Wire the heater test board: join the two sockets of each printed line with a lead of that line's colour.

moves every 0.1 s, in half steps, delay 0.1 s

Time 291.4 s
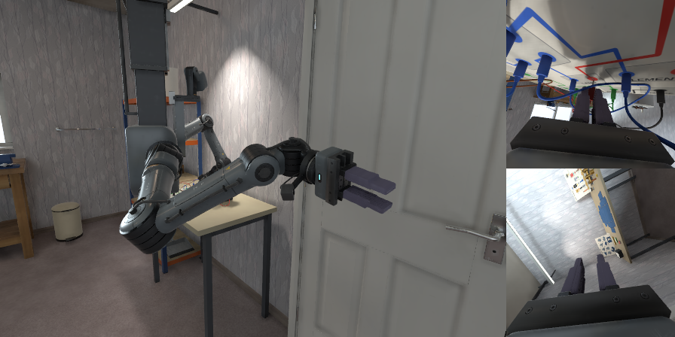C512 R551531344558516420511596527025e439562383 L399623651421562498503500400012e422512652

L500508500
L500510500
L500512500
hold
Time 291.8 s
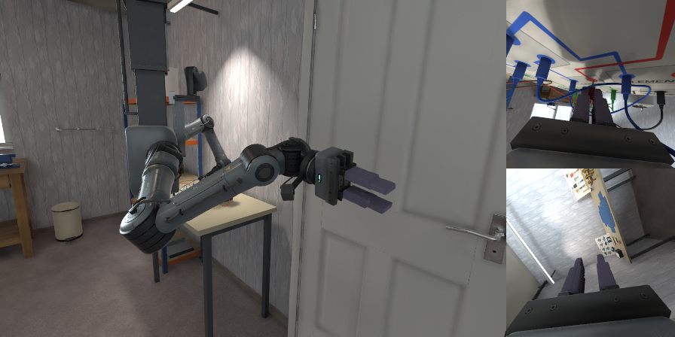C512 R551531344558516420511596527025e439562383 L399623651420560497503500400012e424513652

hold
L498504501
L498496501
L494494500
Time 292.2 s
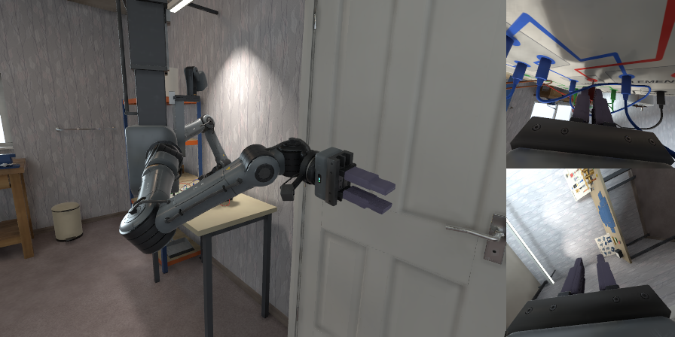C512 R551532344558516420511596527025e439562383 L399623651420560497503500400012e424513651

L490496501
hold
L498502499
L499504498
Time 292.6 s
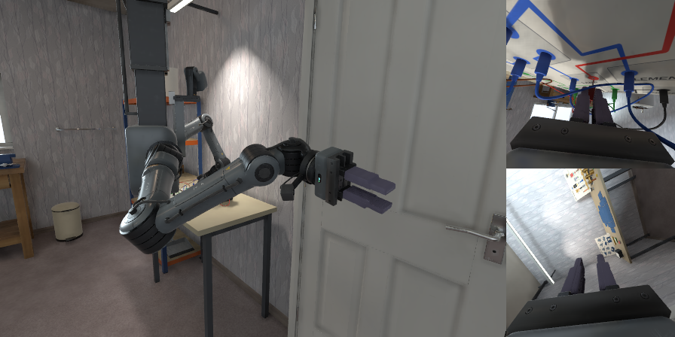C512 R551531344558516420511596527025e439562383 L398622651421562498503500400012e421512652

L500506500
L500510500
L500510500
L500512500
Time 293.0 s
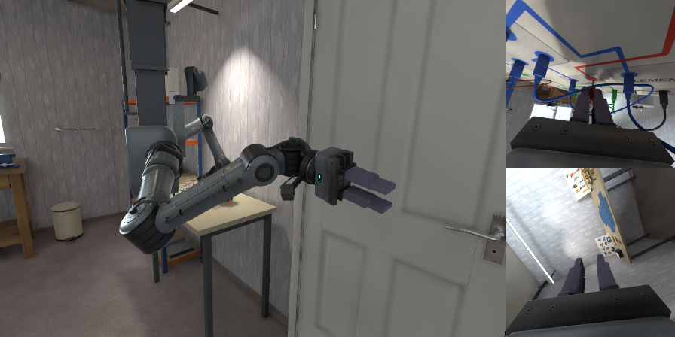C512 R551531344558516420511596527025e439562383 L398623651421561497503500400012e422513652

L500512500501500498500
hold
hold
L498504501
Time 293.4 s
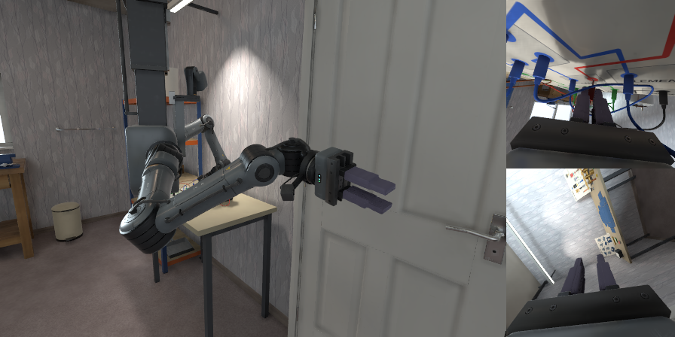C512 R551532344558516420511596527025e439562383 L398623651420560497504500400012e423513652

L500496500
L506494500
L515496500
L513500500
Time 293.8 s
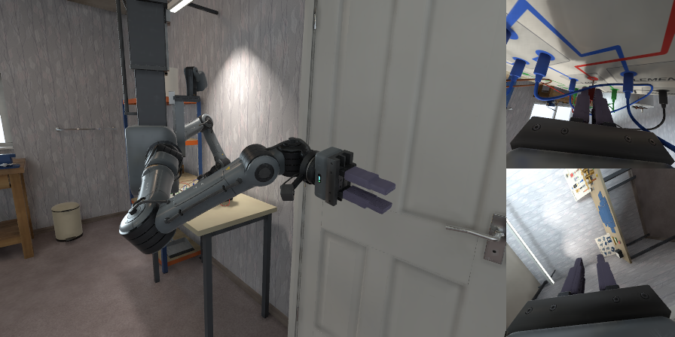C512 R551532344558516420511596527025e439562383 L398623651421561498503501400012e422512652

L504502501
L500504500
L498508501
L500510500
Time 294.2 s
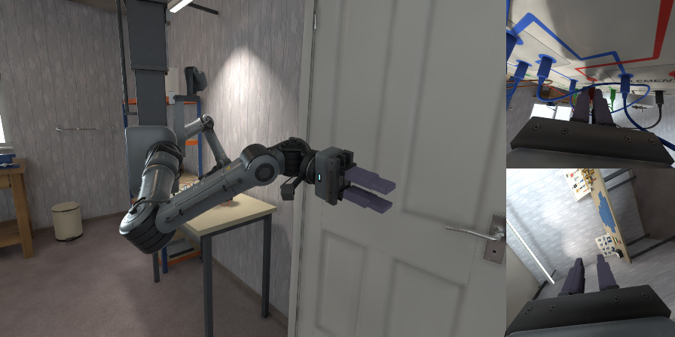C512 R551531344558516420511596527025e439562383 L400623651421561498503501400012e423512651

L500510500
L500512500
hold
hold
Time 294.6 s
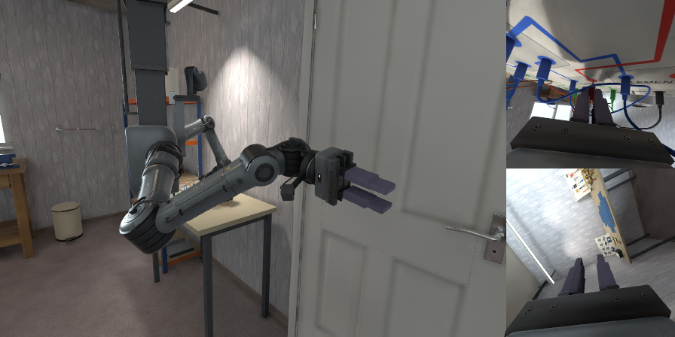C512 R551532344558516420511596527025e439562383 L400623651420560497504500400012e425513651

L500506500
L500500500
hold
hold
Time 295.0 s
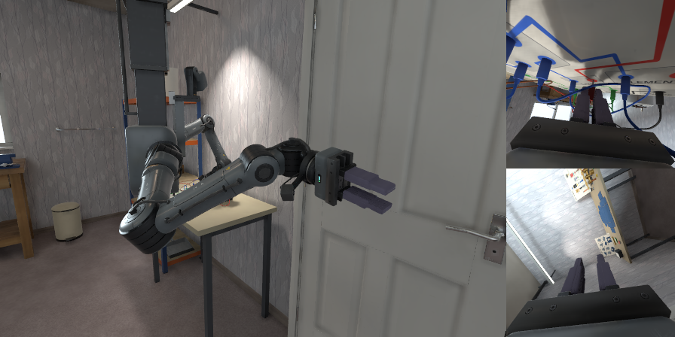C512 R551532344558516420511596527025e439562383 L400623651421561498503500400012e424513651

hold
hold
L494490502
L488482503
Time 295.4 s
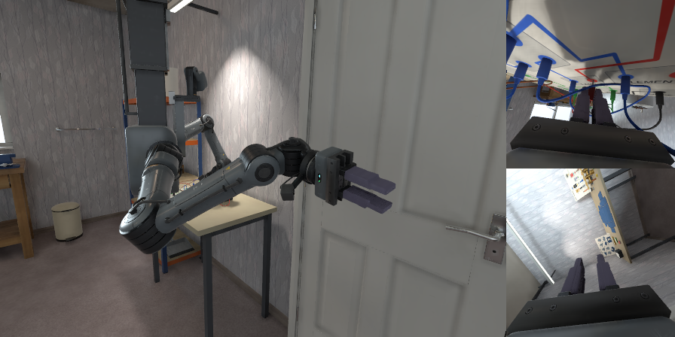C512 R551531344558516420511596527025e439562383 L400623651421561498503501400012e423513651

L491492505
L497504503
L500512500
L500514500
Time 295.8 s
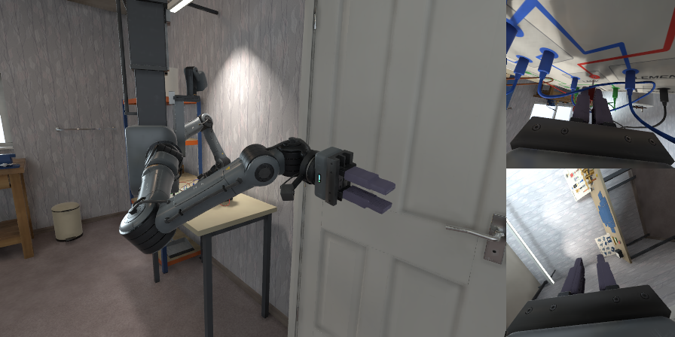C512 R551531344558516420511596527025e439562383 L398622651421561498503501400012e421511652

L500512500
L500512500
L500510500
hold
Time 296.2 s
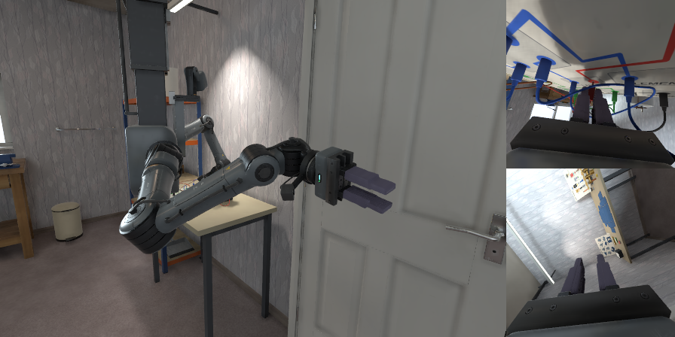C512 R551531344558516420511596527025e439562383 L398624651421561497504500400012e423513652

hold
L500510500501500496500
L499518498
L499520498499500496500
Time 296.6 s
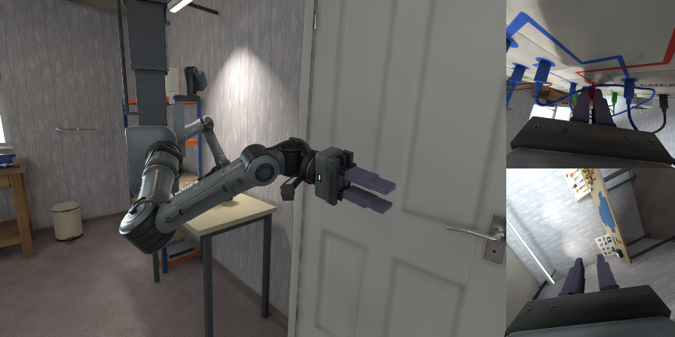C512 R551531344558516420511596527025e439562383 L398625651421562497504500400012e423514652

L500522500
hold
hold
hold
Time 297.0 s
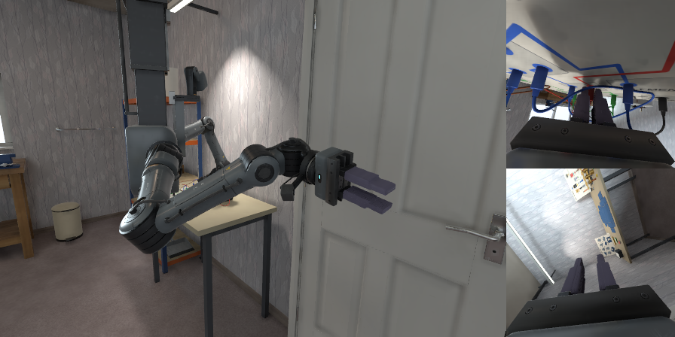C512 R551532344558516420511596527025e439562383 L398627651421561496504499400011e424515652

hold
L498514501
L498516501
hold
hold
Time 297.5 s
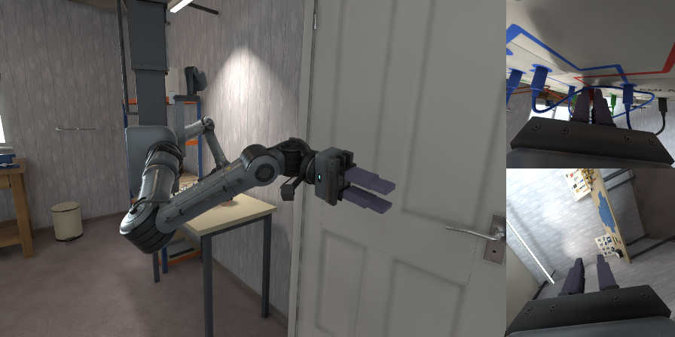C512 R551532344558516420511596527025e439562383 L398627651421561496504499400011e424516652

hold
L498506501
L500498500
hold
L500496500
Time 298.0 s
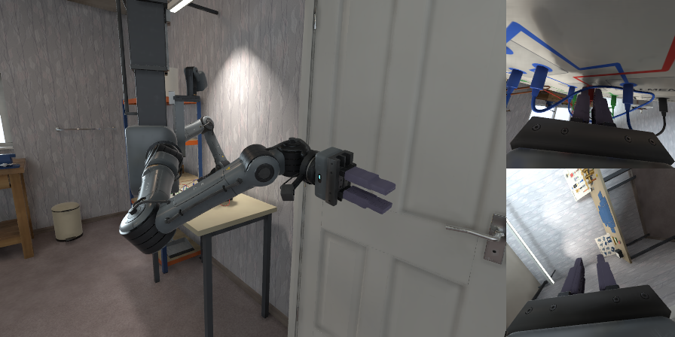C512 R551532344558516420511596527025e439562383 L398627651422562497504500400011e422515653

hold
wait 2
L500496500501500502514
hold
hold
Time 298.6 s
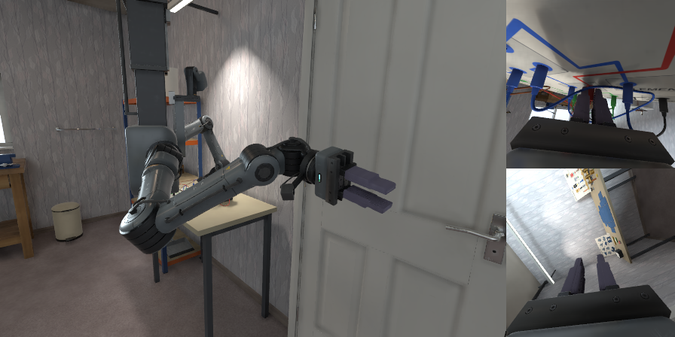C512 R551531344558516420511596527025e439562383 L398627651423563497504500400011e422514653

hold
hold
hold
L511486501
